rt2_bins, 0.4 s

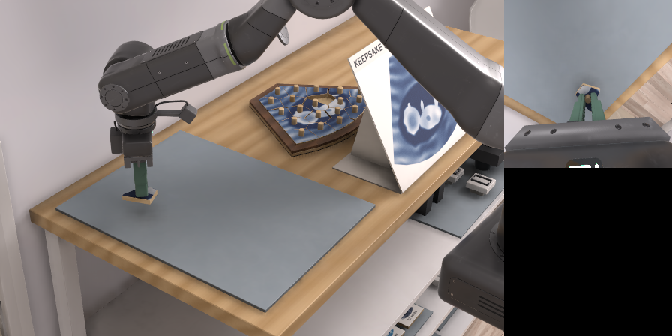R 664 293 66, 0 0 -100, -74 67 0, 11. Base. Camera -273 1090 874, 55 -64 -53, -76 -66 1

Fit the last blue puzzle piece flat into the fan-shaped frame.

0 130 46 134 128 128 116 255 128 128 128
